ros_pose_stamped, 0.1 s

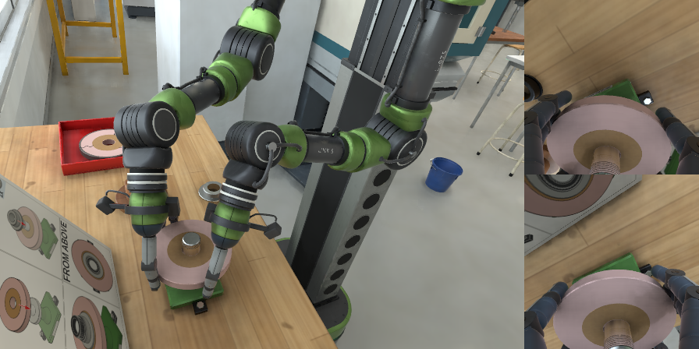R 528 220 73, -13 1 -99, -40 -92 4, 109, tips 0 -63 145, 12 56 147, -12 70 145. L 437 270 71, 7 -10 -99, 57 82 -4, 109, tips 0 64 146, 12 -56 148, -12 -70 145. Base. Camera 603 631 577, -43 -68 -60, -89 43 15
right_pose: {position: {x: 0.5283, y: 0.2199, z: 0.0725}, orientation: {x: 0.977, y: -0.203, z: -0.063, w: 0.008}}
right_gripper: {position: 0.1087}
right_thumb: {thumb_x: 0.0000, thumb_y: -0.0630, thumb_z: 0.1454}
right_index: {index_x: 0.0115, index_y: 0.0558, index_z: 0.1474}
right_middle: {middle_x: -0.0115, middle_y: 0.0698, middle_z: 0.1448}
left_pose: {position: {x: 0.4373, y: 0.2698, z: 0.0712}, orientation: {x: 0.298, y: 0.952, z: -0.038, w: 0.051}}
left_gripper: {position: 0.1093}
left_thumb: {thumb_x: 0.0000, thumb_y: 0.0636, thumb_z: 0.1455}
left_index: {index_x: 0.0115, index_y: -0.0560, index_z: 0.1475}
left_middle: {middle_x: -0.0115, middle_y: -0.0695, middle_z: 0.1454}
base: {forward: 0.0000, left: 0.0000, turn_left: 0.000}

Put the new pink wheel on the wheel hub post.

right_pose: {position: {x: 0.5330, y: 0.2176, z: 0.0715}, orientation: {x: 0.977, y: -0.204, z: -0.064, w: 0.008}}
right_gripper: {position: 0.1129}
right_thumb: {thumb_x: 0.0000, thumb_y: -0.0659, thumb_z: 0.1453}
right_index: {index_x: 0.0115, index_y: 0.0578, index_z: 0.1484}
right_middle: {middle_x: -0.0115, middle_y: 0.0738, middle_z: 0.1448}
left_pose: {position: {x: 0.4334, y: 0.2730, z: 0.0712}, orientation: {x: 0.297, y: 0.953, z: -0.037, w: 0.053}}
left_gripper: {position: 0.1128}
left_thumb: {thumb_x: 0.0000, thumb_y: 0.0666, thumb_z: 0.1455}
left_index: {index_x: 0.0115, index_y: -0.0571, index_z: 0.1475}
left_middle: {middle_x: -0.0115, middle_y: -0.0735, middle_z: 0.1454}
